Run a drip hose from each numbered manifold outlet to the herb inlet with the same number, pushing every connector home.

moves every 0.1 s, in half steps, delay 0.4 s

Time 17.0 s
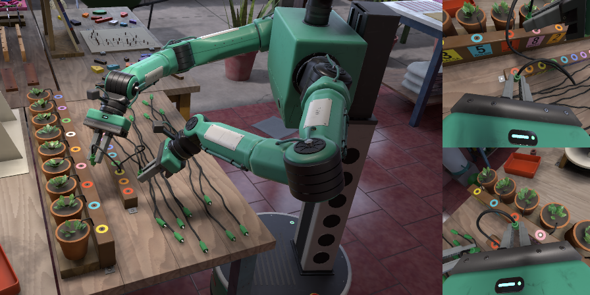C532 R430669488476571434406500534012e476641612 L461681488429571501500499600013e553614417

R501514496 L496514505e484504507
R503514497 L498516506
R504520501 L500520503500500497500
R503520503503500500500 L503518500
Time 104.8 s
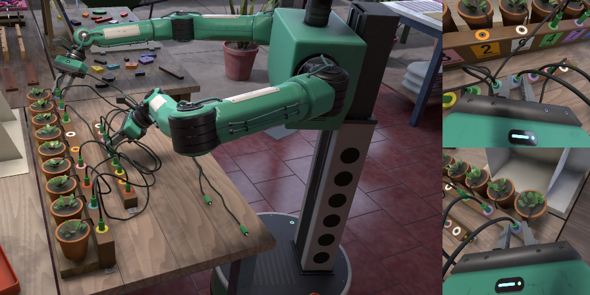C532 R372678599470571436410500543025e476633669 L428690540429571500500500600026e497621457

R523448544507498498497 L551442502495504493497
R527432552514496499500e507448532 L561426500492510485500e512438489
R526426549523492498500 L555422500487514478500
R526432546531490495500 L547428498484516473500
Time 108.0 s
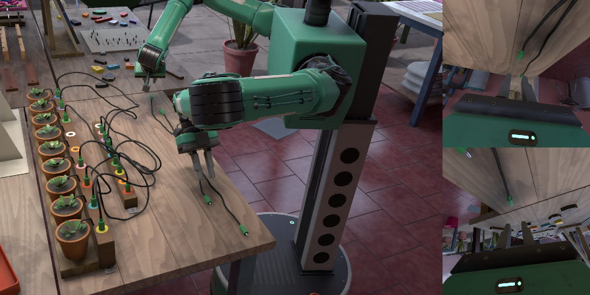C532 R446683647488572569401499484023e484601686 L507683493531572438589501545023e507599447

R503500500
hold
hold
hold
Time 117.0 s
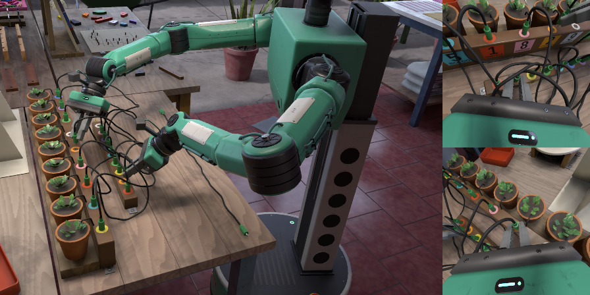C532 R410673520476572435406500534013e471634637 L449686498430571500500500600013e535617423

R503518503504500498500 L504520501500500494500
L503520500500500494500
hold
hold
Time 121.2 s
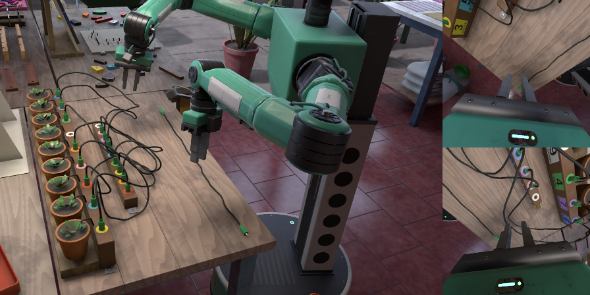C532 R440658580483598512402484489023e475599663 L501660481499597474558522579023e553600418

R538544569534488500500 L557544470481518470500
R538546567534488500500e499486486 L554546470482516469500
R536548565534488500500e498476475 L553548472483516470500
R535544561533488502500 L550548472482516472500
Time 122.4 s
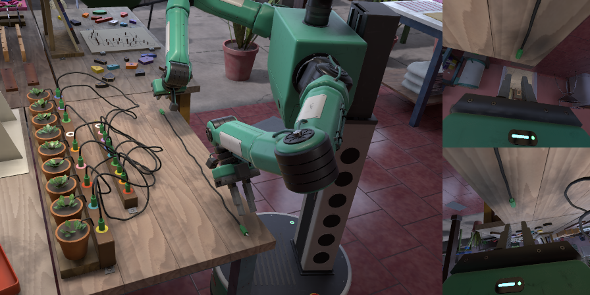C532 R461684618470571564409500458023e475598662 L533684463534571438587500549023e549610418

hold
hold
R502500501
hold
hold
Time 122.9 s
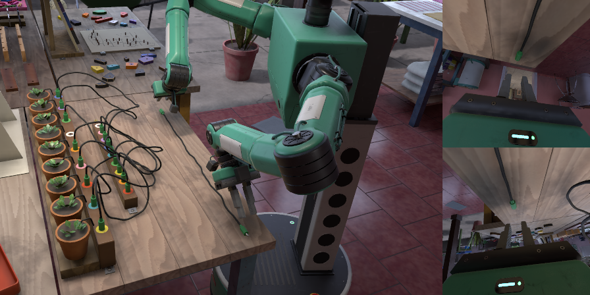C532 R461685618470571564409500458023e475598662 L533685462535571439587500549023e550611418

hold
R502514501 L500514503500504500500e479494509
R502532501 L499530504500508500500e468500512
R500546503501500498500 L498544506497510500500e461512512
R500550503 L499550507499510502500e461520514
R503540503 L500540506500506500500
R503526503 L500526503
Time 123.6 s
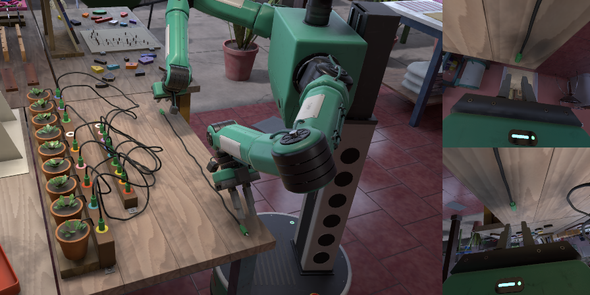C532 R461687618470571564409500458023e474599662 L533688463533571438588500547023e548610418

R503520503 L502518501
R502516501 L502514501
R502508501 L503508503
hold
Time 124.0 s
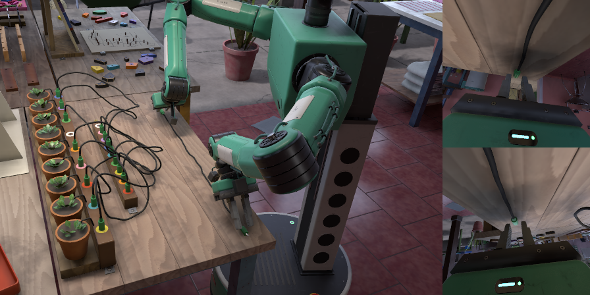C532 R460696618471570565409501458023e473606660 L533697463530570436591500542023e541613421

L502504501
R502504501498500499477 L502504501502500501478
hold
hold
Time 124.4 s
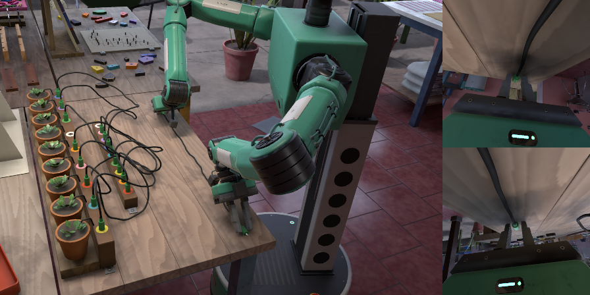C532 R461699618470570565409500458023e472608659 L533699463530570435591500542022e539615421

hold
hold
hold
R506486500 L492484501500500503500
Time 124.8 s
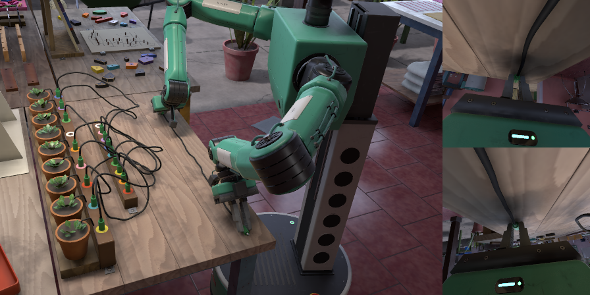C532 R460699618470570564409500458012e472608659 L533699464530570435591500542013e539615421

R507468495496502499500 L477464502501500508500
R505448488487508502500 L465448504500498518500
R506438484479512503500 L452440507499496528500
R504438483473514503500 L444438507498496536500e511468499
R503442481470516504500 L441442507499496538500
R500444482470516504500 L439444506499494538500
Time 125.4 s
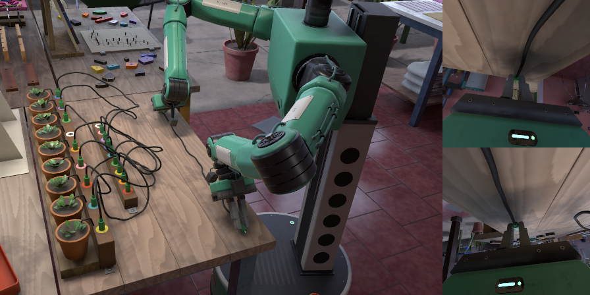C532 R461696617471571564409500459012e473606660 L530696463528571436591502542012e541613421

R498444480470516504500 L441444507500494537500
R495446478469516505500 L438442510500494537500
R493450478469516505500 L434442515502494538500
R485456477472516505500e515488529 L426444521506494536500
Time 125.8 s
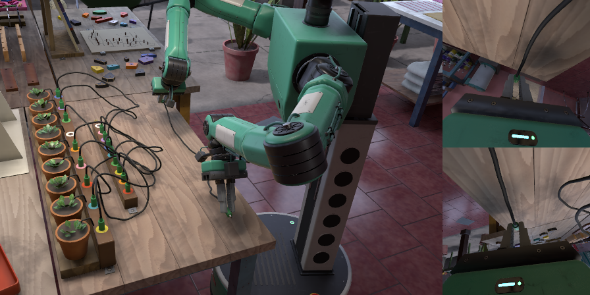C532 R461683613475581552405491469012e476599668 L519684465512576436586524545012e545607420

R480460477472516505500e513492522 L420446529510494535500
R474464475470516504500e512498523 L417452539514494533500
R470470474470516504500 L410456550518494531500
R461474472470516504500 L410464559523496525500e455472528
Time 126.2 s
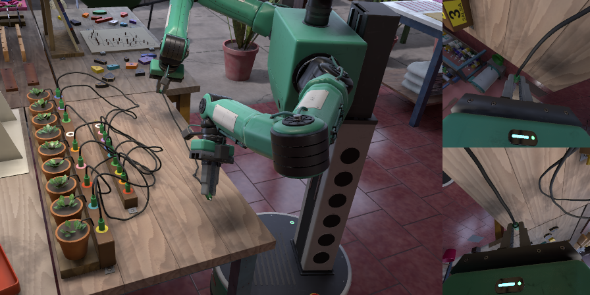C532 R460672608477590536403482483012e480596677 L505672466494577437574546549012e546604420

R457480471470516504500 L410474565526498519500
R454484471469516505500 L410480568527498518500
R449486470471516507500 L410482571530498518500
R445488469471516507500 L412482569531500516500
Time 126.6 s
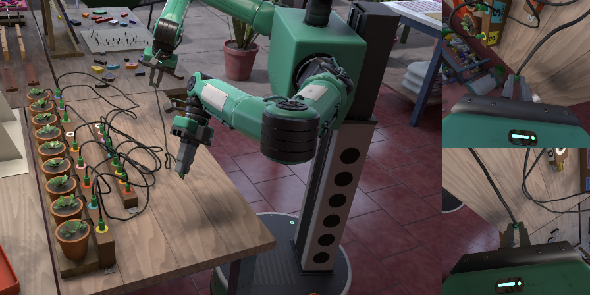C532 R455664602478596519403478499012e483594682 L487662474478580444559557558012e539598423

R445488469469516505500 L412480569530500515500e454494532
R445488469469516505500 L410480571528498516500
R445490472470516504500 L412480572530498518500
R448492471472514505500 L413482571531500516500
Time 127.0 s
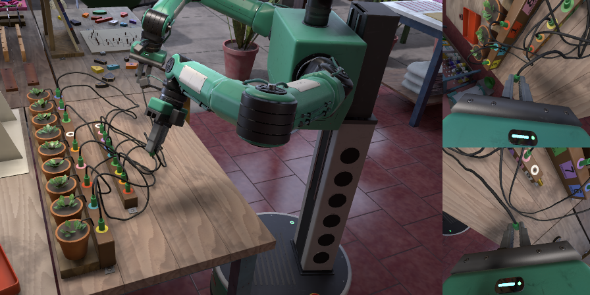C532 R444661596476597501404477516012e483598684 L467657488468586460550551570012e529595430

R452496472471516507500e496524499 L412480569530500515500
R461506475471516507500e499524504 L412478569528498516500
R469518481469516505500 L412480569530498518500
R479528485469516505500 L413488568531500516500e459520536
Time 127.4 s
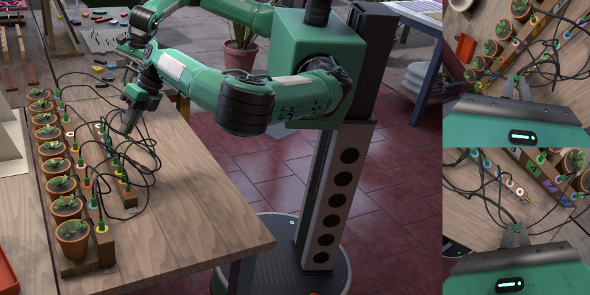C532 R432659589473595483408479532012e482603684 L447654503459588478544541580012e519594437

R486538485470516504500 L417500566533498517500e461528533
R493546489470516504500 L435530560531498519500e467544527
R498552493472516505500 L454562550531498519500e478566510
R501554493474514506500 L470582538531498516500e489576498
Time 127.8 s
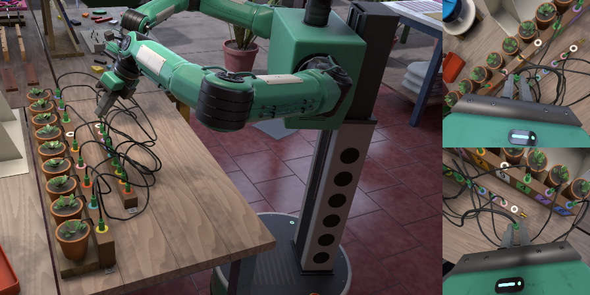C532 R423660583466588466413485547012e482608686 L428650518449586496539527588012e510597444

R502550494476512506500 L485586527525500514500e493570499
R503542497485508503500 L495572515516500509500
R503530500492504501500 L502548507507500504500
R503512500 L503520503
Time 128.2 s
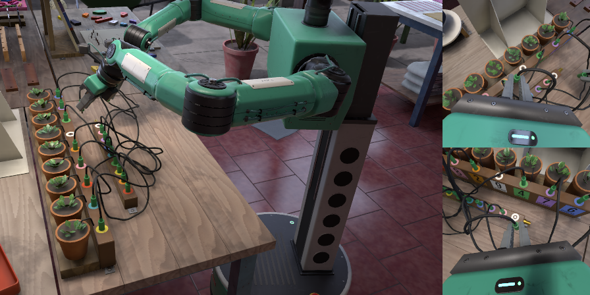C532 R420670581459578453420494559012e484619690 L413655531439578514535511593012e504605449

hold
R503498500
hold
hold
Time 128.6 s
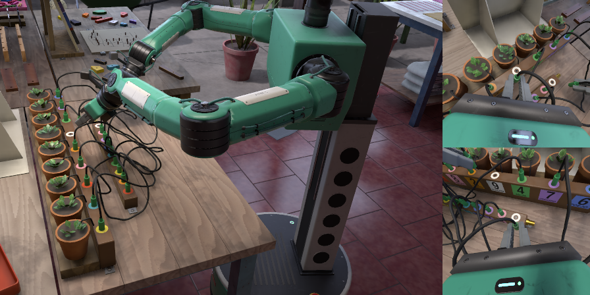C532 R420679580454571446424500565012e486628693 L410670535434571524534500594012e503616448

hold
hold
L503498497
hold
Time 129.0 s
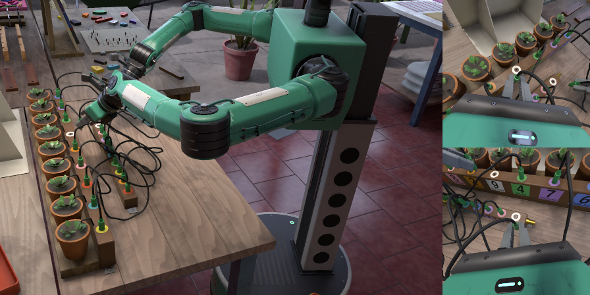C532 R420680580454571446424500565012e486628693 L411671535434571524534500594012e503617448

hold
hold
R493502486 L486506507
R481506473501500498500 L471512512
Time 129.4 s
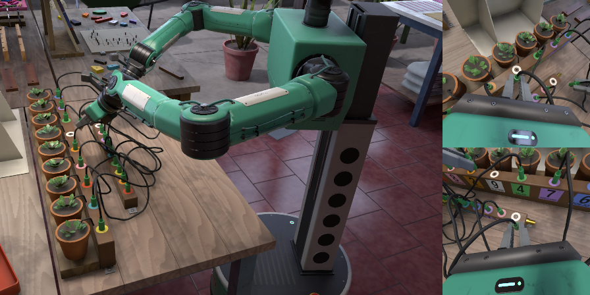C532 R420680580454571446424500565012e486628693 L411671535434571524534501594012e503617448

R473510467 L463516516
R475512468 L463518516
R485516477 L474518512
R495516488e490504478 L488518508
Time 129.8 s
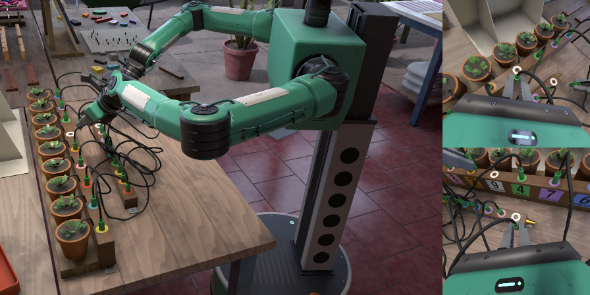C532 R420680579454571446424500565012e486629692 L410671535434571524534500594012e502617449

R500516494e495504488 L496516505
R500516494 L499518502
R501520498503500500500 L500522500501500498500
R502522501504500498500 L501526498500500494500
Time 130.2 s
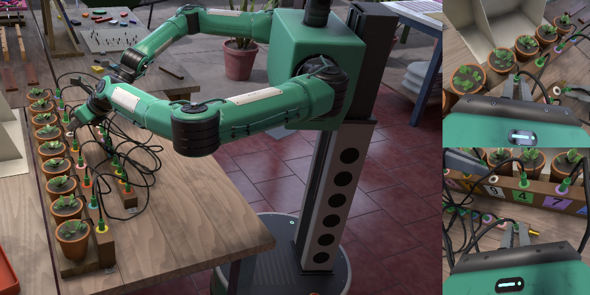C532 R414683573455572447424500565012e482630684 L402676538434571524534500594012e498620455

R502522501504500495500 L501526498
R502522501
hold
hold
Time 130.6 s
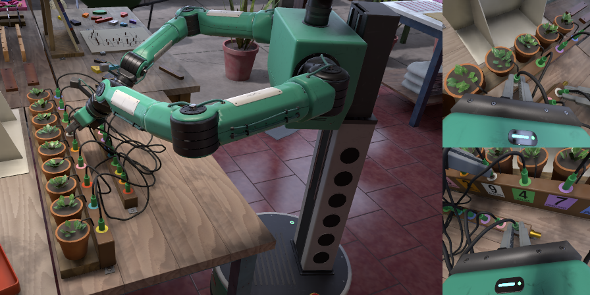C532 R414686572454571447424499565012e481631683 L401678539433570524534500594012e497622456

hold
R503530500505500494500 L501532498
R503540500 L503540497497500492500
R503546500507500492500 L501544496e491508513
R503550500 L500548497496500489500e491506513
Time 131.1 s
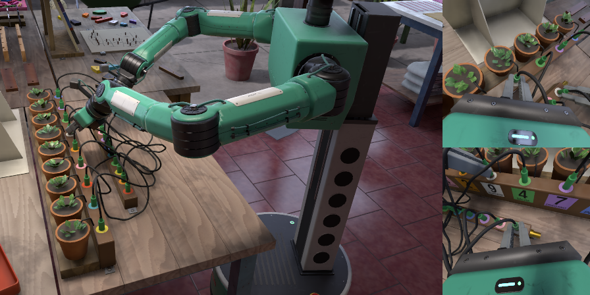C532 R414686572454571447424499565012e481631682 L401679539433571524534500594012e497622456

R502550501 L500550497e492506512
hold
hold
R503542500508500491500
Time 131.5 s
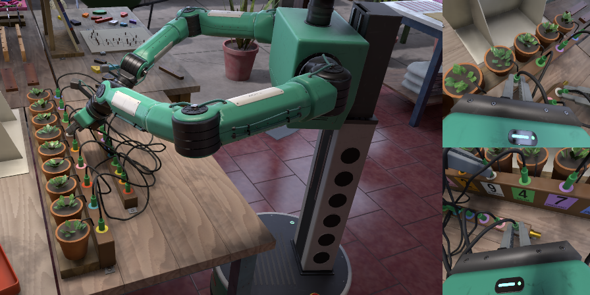C532 R414687572454571447424499565012e481632682 L401679539433570524535501594012e497622457

R503538500507500492500 L501536496
R503520500502500494500 L500518497500500494500
R501502498500500497514 L500504497500500497514
R501498498 L500500497
R503496497 L500496500500500500500
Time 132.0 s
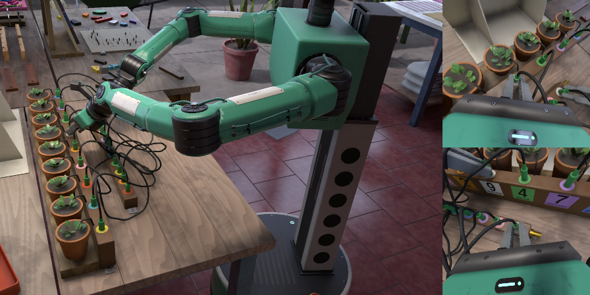C532 R414688572454571447424499565012e481633681 L401680539433571524535501594012e496622457

hold
R507492504 L508492499
R512484513 L517484496
R519470521500500500524 L528472492500500500524
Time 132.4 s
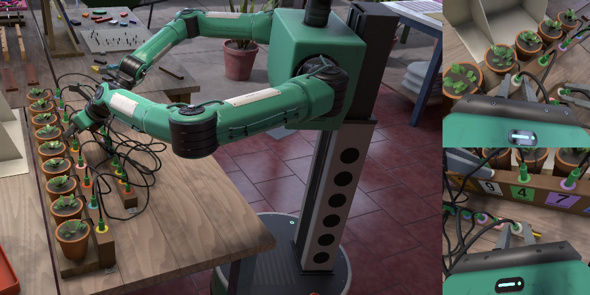C532 R413688571455572447424500565026e481633682 L400681539434571524534500594026e497622456

R531452532e515472534 L543454487
R539436541e522460545 L555438482
R540426545 L559428480
R540422545 L558426481e531460466
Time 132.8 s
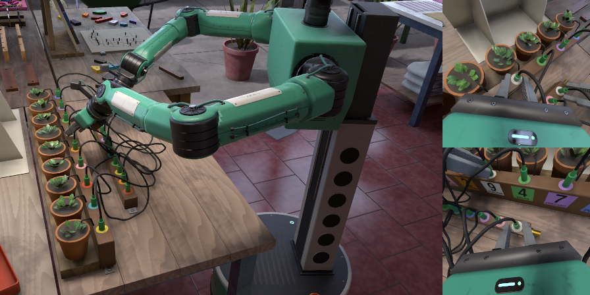C532 R415686573455572447424500565026e482632683 L402678538434571524534501594026e498621455

R539422544 L557426480
R537422542 L555424482
R536424541 L552428482
R534430537e531466534 L548434483e519486487
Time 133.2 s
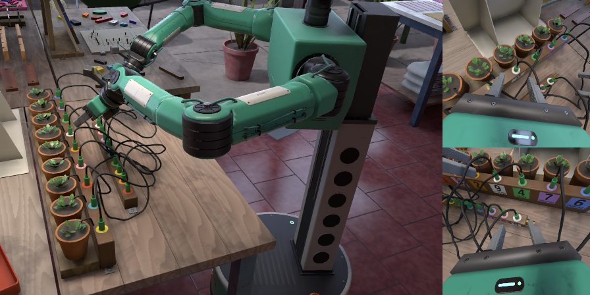C532 R422672582455572447424500565050e487624693 L414665534433571524534501594050e504615447

R526448528 L537450487e523476483
R516466519 L526468491e518474489
R508484509 L514484496
hold
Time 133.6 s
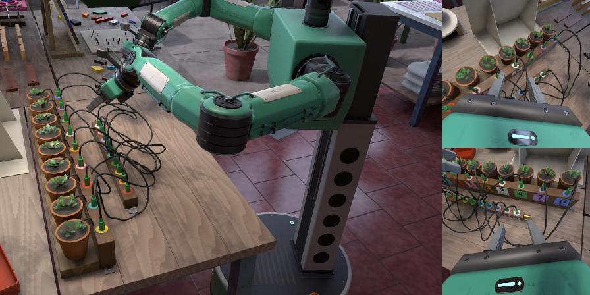C532 R430656591455572447424500565050e494617703 L425649530433571524534501594050e512607440

hold
R503500500
hold
hold
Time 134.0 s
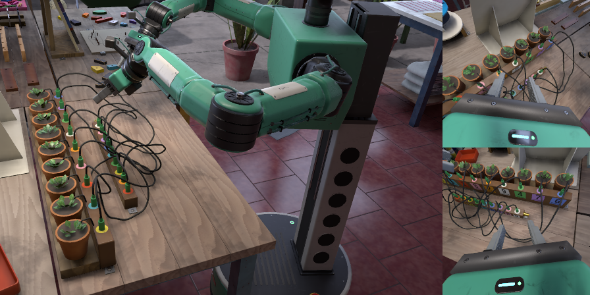C532 R433649594455572447424500565050e498613708 L429643529434571524534501594050e516603437

hold
hold
hold
hold
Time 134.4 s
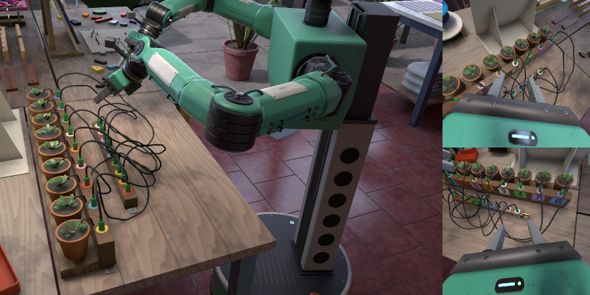C532 R433649594455572447424500565050e498613708 L429643529434571524534501594050e516603437

hold
hold
hold
hold
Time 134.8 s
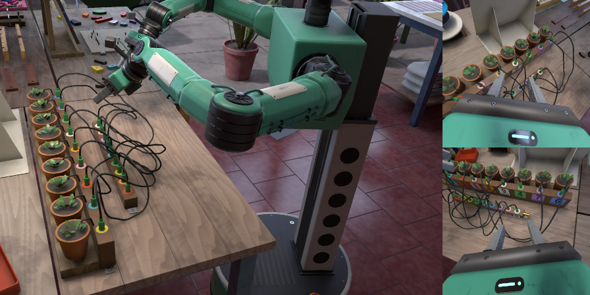C532 R433649594455572447424500565050e498613708 L429643529434571524534501594050e516603437

hold
hold
hold
hold
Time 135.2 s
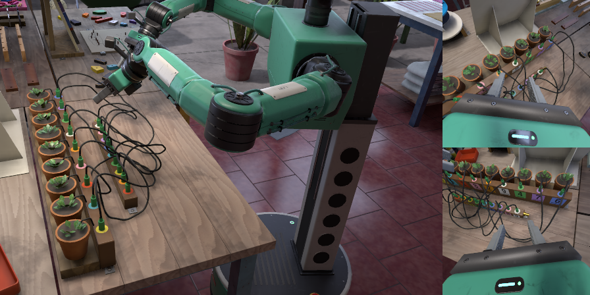C532 R433649594455572447424500565050e498613708 L429643529434571524534501594050e516603437

hold
hold
hold
hold
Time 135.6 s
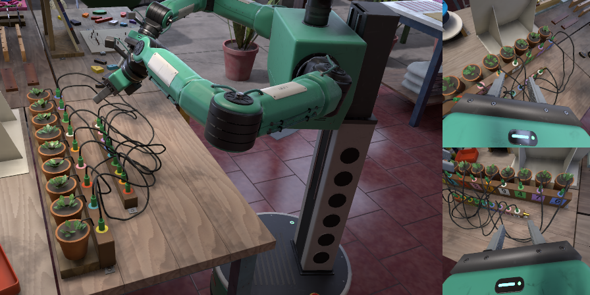C532 R433649594455572447424500565050e498613708 L429643529434571524534501594050e516603437

done
